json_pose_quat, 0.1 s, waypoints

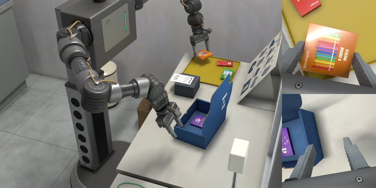R 562 -207 145, 34 24 -91, -1 -97 -26, 50. L 343 573 66, 34 -15 -93, -41 -91 0, 85. Base. Camera 1109 -1316 1252, -44 67 -59, 85 52 -4
{"right": {"position": [0.562, -0.207, 0.145], "rotation": [0.127, -0.976, 0.026, -0.173], "gripper": 0.050}, "left": {"position": [0.343, 0.573, 0.066], "rotation": [0.041, 0.960, -0.207, 0.185], "gripper": 0.085}, "base": [0.000, 0.000, 0.000]}

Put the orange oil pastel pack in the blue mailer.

{"right": {"position": [0.561, -0.207, 0.144], "rotation": [0.121, -0.977, 0.024, -0.173]}, "left": {"position": [0.348, 0.564, 0.106], "rotation": [0.041, 0.959, -0.209, 0.186], "gripper": 0.082}}
